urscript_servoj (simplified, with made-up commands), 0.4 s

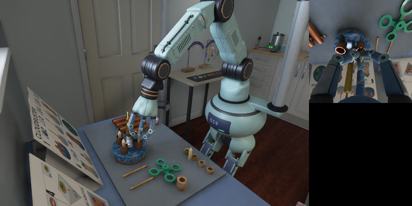R joints -3 30 90 -5 37 -43, 595 24 107, 27 -3 -96, 62 77 15, 9, tips 0 -11 147, 11 7 146, -11 7 146. Torso joints 273. Base. Camera 896 515 509, -54 -72 -43, -80 60 1
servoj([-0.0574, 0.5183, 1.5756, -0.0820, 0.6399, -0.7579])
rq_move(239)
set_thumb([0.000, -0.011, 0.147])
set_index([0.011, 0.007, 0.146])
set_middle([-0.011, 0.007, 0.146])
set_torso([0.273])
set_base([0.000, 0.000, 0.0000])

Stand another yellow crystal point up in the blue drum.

servoj([-0.0573, 0.5279, 1.5808, -0.0834, 0.6248, -0.7563])
rq_move(255)
set_thumb([0.000, -0.008, 0.145])
set_index([0.007, 0.004, 0.144])
set_middle([-0.009, 0.005, 0.145])
